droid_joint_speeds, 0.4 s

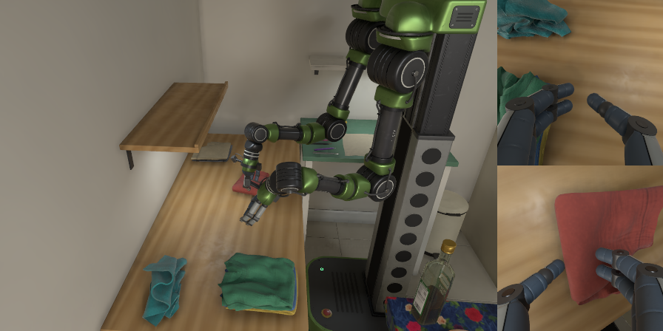R joints -28 12 91 12 -83 135, 506 -9 60, -1 -32 -95, -31 -90 30, 38, tips 0 -28 145, 12 27 147, -12 27 146. L joints 30 -6 120 47 -101 63, 492 330 151, 56 8 -83, 2 -100 -8, 16, tips 0 17 146, 12 -16 146, -12 -16 146. Torso joints 669. Base. Camera 395 1255 891, 8 -86 -51, -100 -9 -1

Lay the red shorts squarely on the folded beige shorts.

[0.02, 0.00, -0.16, 0.05, 0.12, -0.05, 0.70, 0.000, 0.000, 0.000, 0.000, 0.000, 0.000, 0.000, 0.000, 0.000, 0.00, 0.00, 0.00, 0.00, 0.00, 0.00, 0.87, 0.000, 0.000, 0.000, 0.000, 0.000, 0.000, 0.000, 0.000, 0.000, 0.000, 0.000, 0.000, 0.000]
